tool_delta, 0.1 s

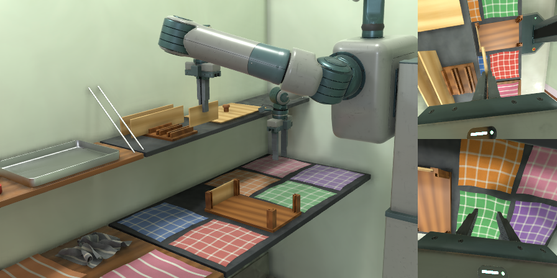R 280 659 2046, 0 100 0, 64 0 77, 55. L -33 379 1759, -1 100 0, 77 1 -64, 5. Base. Camera 816, -1 27 96, 100 4 0

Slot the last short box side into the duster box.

R500500500 L524560523498501501495 B500500500
